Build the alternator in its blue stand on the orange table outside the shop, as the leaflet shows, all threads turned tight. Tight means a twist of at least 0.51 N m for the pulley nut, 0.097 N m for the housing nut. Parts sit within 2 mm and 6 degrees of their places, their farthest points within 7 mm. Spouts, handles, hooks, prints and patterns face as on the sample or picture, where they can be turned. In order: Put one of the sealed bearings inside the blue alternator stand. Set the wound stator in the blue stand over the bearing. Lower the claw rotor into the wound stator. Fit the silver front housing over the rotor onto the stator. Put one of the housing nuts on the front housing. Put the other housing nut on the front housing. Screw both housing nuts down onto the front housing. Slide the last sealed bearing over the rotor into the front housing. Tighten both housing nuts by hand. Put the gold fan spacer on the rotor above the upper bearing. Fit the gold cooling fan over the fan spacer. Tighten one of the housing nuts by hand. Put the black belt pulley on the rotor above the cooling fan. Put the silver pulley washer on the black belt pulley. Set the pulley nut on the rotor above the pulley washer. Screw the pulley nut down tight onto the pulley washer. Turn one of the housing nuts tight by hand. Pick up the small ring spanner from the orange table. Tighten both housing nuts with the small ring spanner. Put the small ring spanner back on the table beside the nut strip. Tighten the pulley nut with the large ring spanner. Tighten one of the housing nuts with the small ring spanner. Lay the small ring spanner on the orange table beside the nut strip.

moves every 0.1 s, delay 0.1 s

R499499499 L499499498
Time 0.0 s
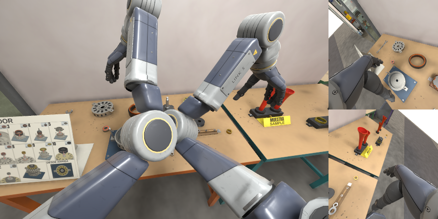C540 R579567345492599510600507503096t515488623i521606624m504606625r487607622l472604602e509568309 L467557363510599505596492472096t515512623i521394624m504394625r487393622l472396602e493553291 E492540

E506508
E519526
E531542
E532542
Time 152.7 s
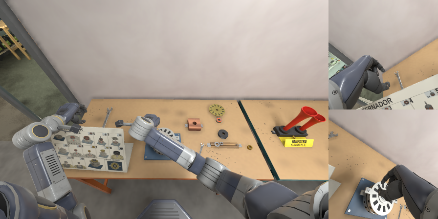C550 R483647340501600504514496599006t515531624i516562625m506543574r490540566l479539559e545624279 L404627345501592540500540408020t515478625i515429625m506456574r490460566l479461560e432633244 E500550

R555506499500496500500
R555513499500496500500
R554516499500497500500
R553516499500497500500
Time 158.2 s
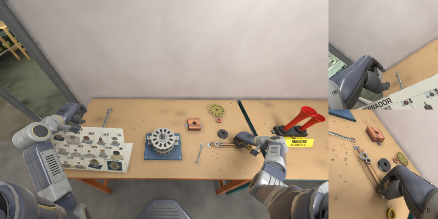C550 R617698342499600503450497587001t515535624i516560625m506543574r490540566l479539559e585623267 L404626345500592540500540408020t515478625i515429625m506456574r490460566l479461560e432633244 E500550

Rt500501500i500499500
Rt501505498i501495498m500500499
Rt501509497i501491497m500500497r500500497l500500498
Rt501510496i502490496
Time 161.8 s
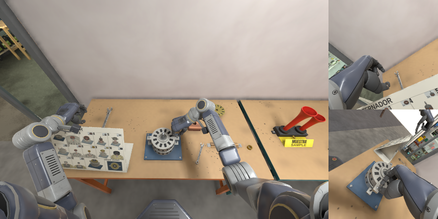C550 R519666340497600500401497483000t515537624i516558625m506545563r490543556l478542551e566625276 L404627345500592540500540408020t515478625i515429625m506456574r490460566l479461560e432633244 E500550

hold
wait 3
R502499499
hold
hold
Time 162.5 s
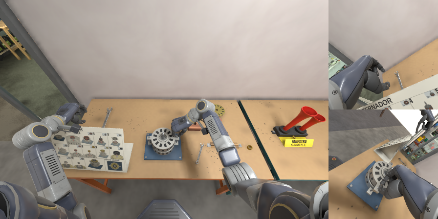C550 R520666340497600500401497483000t515537624i516558625m506545563r490543556l478542551e566626275 L404627345500592540500540408020t515478625i515429625m506456574r490460566l479461560e432633244 E500550

hold
R500503500
R500507501
R500507500
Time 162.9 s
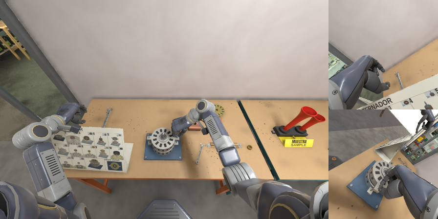C550 R520667340497600500401497483000t515537624i516558625m506545563r490543556l478542551e566626276 L404627345500592540500540408020t515478625i515429625m506456574r490460566l479461560e432633244 E500550

R500505500
R500504499
R501503499
hold
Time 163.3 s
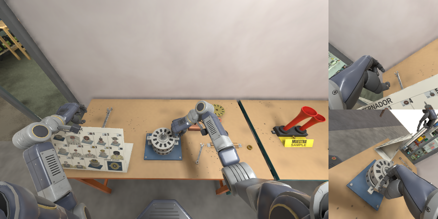C550 R519669340497600500401497483000t515537624i516558625m506545563r490543556l478542551e566626276 L404627345500592540500540408020t515478625i515429625m506456574r490460566l479461560e432633244 E500550

hold
hold
Rt501505499i501495499
Rt499500500i500499500
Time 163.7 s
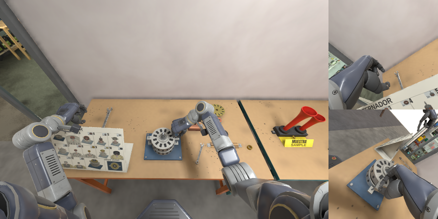C550 R520670340497600500401497483000t515537624i516558625m506545563r490543556l478542551e566626276 L404627345500592540500540408020t515478625i515429625m506456574r490460566l479461560e432633244 E500550

Rt500499500i500501500
R500499499t500498500i500503500
R500494499t500497500i499504500
R501488499t500497500
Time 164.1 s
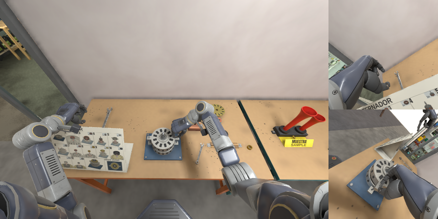C550 R519669340497600500401497484003t515535624i516561625m506545563r490543556l478542551e566626276 L404627345500592540500540408020t515478625i515429625m506456574r490460566l479461560e432633244 E500550

R501484499t500496500m500499503r500498502l500499502
R501485499i500501500m500498504r500499504l500499503
R500491498t500498500i500501500m500499507r501497504l501498505
Rt500498500r500499505l501499503
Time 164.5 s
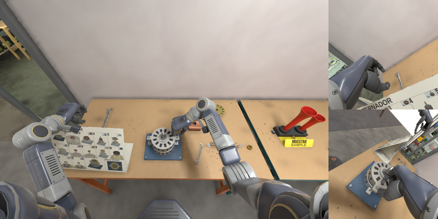C550 R520664340497600500401497484008t515531624i515564626m506543566r490542559l478541554e566625276 L404627345500592540500540408020t515478625i515429625m506456574r490460566l479461560e432633244 E500550

R500499499t500499500m500500503r500500504
Rm500500502r500500504l500500502
Rm500500502r500500501
Rt500495501i499506501
Rt500483502i499520502m500500502r500499500l501499501
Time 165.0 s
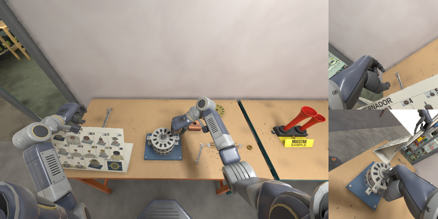C550 R519663340497600500401497483009t515530624i515564626m507543572r490540564l478540557e566625276 L404627345500592540500540408020t515478625i515429625m506456574r490460566l479461560e432633244 E500550

Rt500469501i500532500r500500501
Rt500466498i500532497m500501502r500500502l501500501
Rt500475496i501521496l500500501
Rt500488497l500500501
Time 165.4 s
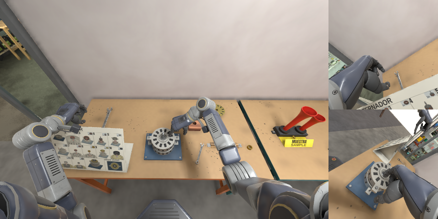C550 R519663340497600500401497483055t515500626i515597626m507543574r490540565l479539558e566625276 L404627345500592540500540408020t515478625i515429625m506456574r490460566l479461560e432633244 E500550

Rr500500501
hold
hold
Lt500503500i499495501
Lt500514502i499484502
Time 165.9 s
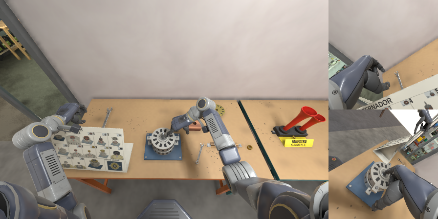C550 R519663340497600500401497483071t515488623i515606624m507544575r490540566l479539559e566625276 L404627345500592540500540408021t515478625i515428625m506456574r490460566l479461560e432633244 E500550

Lt500525501i500473500
Lt501528498i501474497
Lt501519496i501483496
hold
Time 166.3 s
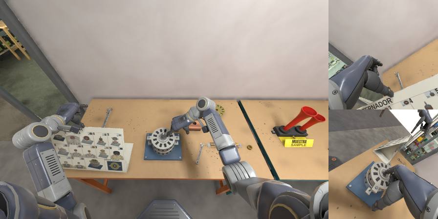C550 R519663340497600500401497483071t515488623i515606624m507544575r490540566l479539559e566625276 L404627345500592540500540408063t515506625i515399625m506456574r490460566l479461560e432633244 E500550

Lt500504499i500496499
hold
hold
R501500499t500509501i500496501 L501487499499498500500t500491501i500504501
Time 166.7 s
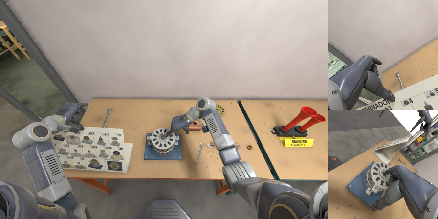C550 R519663340497600500401497483071t515488623i515606624m507544575r490540566l479539559e566625276 L404627345500592540500540408072t515512623i515395624m506456574r490460566l479461560e432633244 E500550

Rt500515501i500489502 L502473499498495499500t500484501i500512502
R500501500t500515497i500488501 L504461499497492498500t500486499i500516498
R500501500t500512492i500487495 L509457499496490498500t500489494i500513495
R500501500t501513484i500489490 L524470497495488498500t500488486i500512485
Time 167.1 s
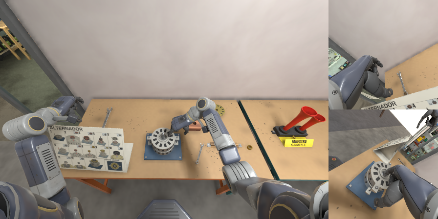C550 R519664341497600500401497484049t515505622i515593625m507544575r490540566l479539559e566625277 L405614345499593537509537407048t515496623i515411624m506456574r490460566l479461560e425631248 E500550

R500501501t501509486i501487483 L539489496494487497500t501490485i501511485
R501501501t501511491i501489488 L546505495494487497500t501489489i501510490
R501501500t501511496i501490493 L548515495495489498500t501489495i501510497e515505504
R500502500500500499500t501511499i501491499 L547521494495490498500t500491498i501511499e516506500
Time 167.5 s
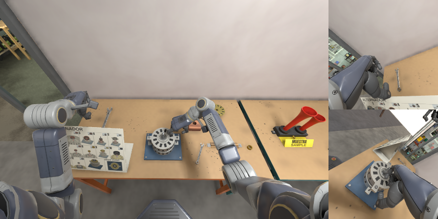C550 R519664341497600500401497484026t517519607i516576608m507544575r490540566l479539559e566625277 L421612343496596528528528408026t516482608i516425608m506456574r490460566l479461560e423629255 E500550

R500502500t501508500i502488500 L545522494495490498500t501491499i501511499
R499502501i501495500 L544522495496491498500i501505500
R499502501t500503500i500495500 L544523495496491498500t501495500i501504500
Rt500497499i500498499 L545523495496491498500t499503500i500501499
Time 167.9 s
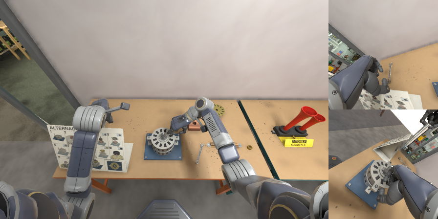C550 R519665342498600500401498484010t518529607i518565608m507544575r490540566l479539559e566624278 L441621341496598521541521411010t517471606i518435608m506456574r490460566l479461560e431631255 E500550

R500501500t500497499i501495498m500500498r500500498l500500499 L545523495496491498500t499503499i500505498m500500498r500500499l500500499
R500502500501500499500t500502500i500499500m499500500r499500500l501500500 L544524495496490498500t500498500i500501500m501500500r500500501l501500500
R499502500r500500501 L542525496495490498500m500500501r500500501
R499501500t500501500m500500501r500500501l500500501 L540528496495489498500t501498501e507494524
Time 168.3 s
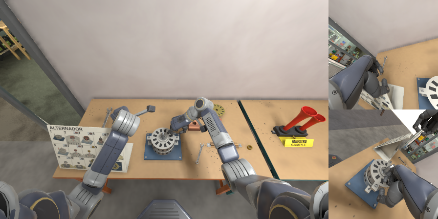C550 R519666343499600500401499483009t517529606i518562607m506544574r490540566l479539559e566624278 L460632339496599514554514417008t517471606i518438607m506457573r490460566l479461559e435631260 E500550

R500501500t500501499i500498499m500500499r500500499l500500499 L536533496495489497500t500499499i500502499m500500499r500500499e509495520
R500501500t500501500i500501500m500499500r500500499l500499500 L528539497495490497500t500499500i499500500m501500500r499500500
R499500500i500501500r500500501l501500500 L520543498496491498500i500499500m500500501
R499500500m500500501r500500501l500500501 L510546498496491498500m500500501
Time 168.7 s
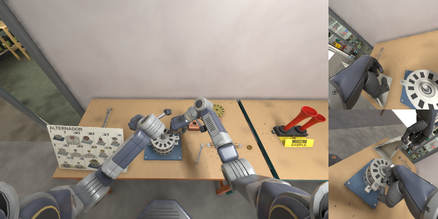C550 R518667343499600500401499483007t517531606i518562607m506543574r490540565l479539559e565624278 L474648338497600506567506426006t517469606i518438607m507457574r490460566l479461560e439630267 E500550

R500500499500500499500 L502545499496491497500
R500500499 L499536499497493498500r501500500
L499525499498496499500
L500512499499498499500
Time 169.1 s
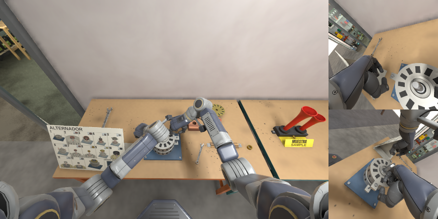C550 R519667343500600500401500483007t517531606i518563608m506543575r490540566l478539560e565624279 L476665337499600500575501434006t517469607i518437608m506457575r490460566l479461560e442631265 E500550

L500503499
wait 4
R499500499
L499500499
hold
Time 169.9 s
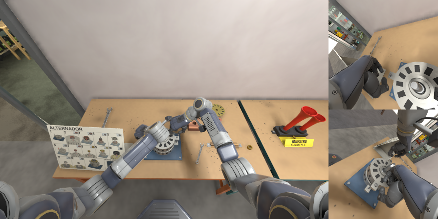C550 R518667343500600500401500483007t517531606i518563608m506543575r490540566l478539560e565624279 L476667337500600500576500435007t517469607i518437608m506457575r491460566l479461560e442631265 E500550

L499499499
hold
hold
R500503494 L503503503
R501508490 L506507507
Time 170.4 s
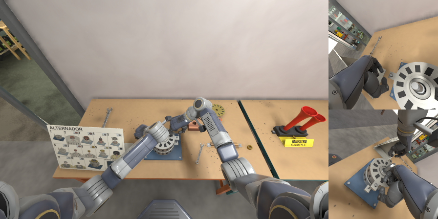C550 R518667343500600500401500483007t517531606i518563608m506543575r490540566l478539560e565624279 L476668338500600500576500435007t517469607i518437608m506457575r491460566l479461560e442631265 E500550

R501511491499500500500 L505510505
R500511496 L503511501
R500509498 L501510500
R500507498 L500507499
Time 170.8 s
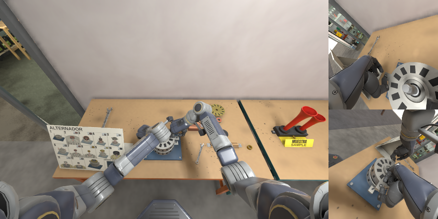C550 R518672341500600499401500483007t517531606i518563608m506543575r490540566l478539560e565625276 L478672340500600500576500435007t517469607i518437608m506457575r491460566l479461560e443630267 E500550

L499503499
hold
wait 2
R500499500501500500500t500505500i500495500 L500500498t500495500i500505501
hold
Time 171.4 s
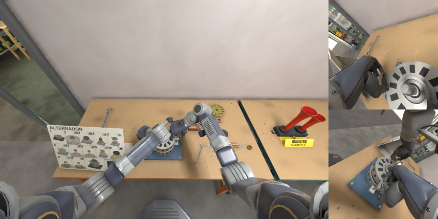C550 R519674340500600499401500483007t517531606i518563608m506543575r490540566l478539560e565626276 L478674340500600500576500435007t517469607i518437608m506457575r491460566l479461560e443630267 E500550

R500500499i501495500 Li500505500
Rt500499500i501495500 L500500499t500503499i501506499
Rt500497500i500495500 Lt500503499i501506499
Rt500498499i500499499 L500500499500501500500t500501499i500501499
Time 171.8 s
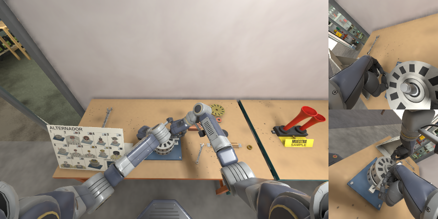C550 R519674341500600500401500483000t517535606i519557608m506543575r490540566l478539560e565626276 L478674340500600500576500435001t517465607i518443608m507457574r491460566l479461560e443630266 E500550

R500500499500501499500t500502499i500498498m500500498r500500498l501500499 L501499499500508500500t501497499i501502498m500500498r500500499l500500499e494501496
R501499499500502500500t501504498i501497497m500500497r500500497l501500497 L501499499501514500500t501496498i501503497m500500497r500500497l500500497
Rm500500497r500500497 L500499498501510500500t500497499i500503498m500500497
R500499499t501504498i501495498m500500497r500500497l501500497 L500499498500504500500t500497499i500504498m500500497r500500497l500500497
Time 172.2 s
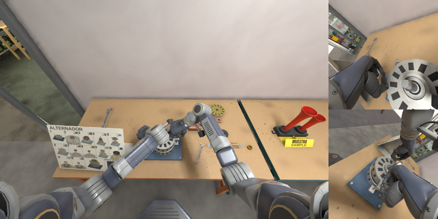C550 R519674341500600500401500485001t517534606i519556607m506544573r490540565l479539559e565626275 L478674340500600500569500427000t518466606i519444607m507457573r491460565l479461558e441631264 E500550

Rt501505499m500500497r500500497 Lt500497499m500500497r499500497
Rt500505498i501494497m500500497r500500497l500500498 Lt500496499i501505498m500500497l500500498
R500500499500503500500t500506498i501493497m500500497r500500497l500500498 L501501499500503500500m500500497r500500497l500499498
R501500499500519500500m500500497l500501498 L500502499500521500500m500500497l501499498
